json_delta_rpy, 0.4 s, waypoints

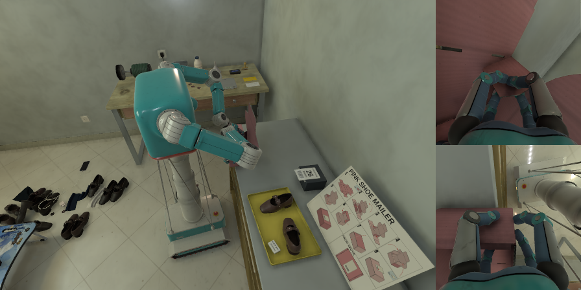R 300 -98 869, 2 0 -100, -58 81 -1, 36, tips 0 -28 122, 19 0 119, 0 21 121, -22 0 120. L 428 74 881, 63 -9 -77, 40 89 22, 0, tips 0 4 117, 8 0 119, 0 -9 121, -10 0 121. Base. Camera 53 -998 1842, 14 73 -67, 97 -25 -6

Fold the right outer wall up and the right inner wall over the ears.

{"right": {"position": {"x": -4.7, "y": -2.9, "z": -8.4}, "rotation": {"roll": 0.5, "pitch": 1.3, "yaw": 0.0}, "grip": 0.05, "thumb": {"thumb_x": 0.0, "thumb_y": 17.4, "thumb_z": -6.7}, "index": {"index_x": -15.2, "index_y": -2.0, "index_z": -6.2}, "middle": {"middle_x": 2.0, "middle_y": -15.5, "middle_z": -6.6}, "ring": {"ring_x": 15.8, "ring_y": -2.0, "ring_z": -6.5}}, "left": {"position": {"x": -2.0, "y": 0.4, "z": -6.2}, "rotation": {"roll": -1.1, "pitch": 0.6, "yaw": 0.1}, "thumb": {"thumb_x": 0.0, "thumb_y": -19.2, "thumb_z": -16.5}, "index": {"index_x": -35.2, "index_y": 1.0, "index_z": -37.9}, "middle": {"middle_x": 0.0, "middle_y": 34.3, "middle_z": -36.1}, "ring": {"ring_x": 35.6, "ring_y": 1.0, "ring_z": -33.9}}, "base": {"forward": 0.1, "left": 0.0, "turn_left": 0.0}}
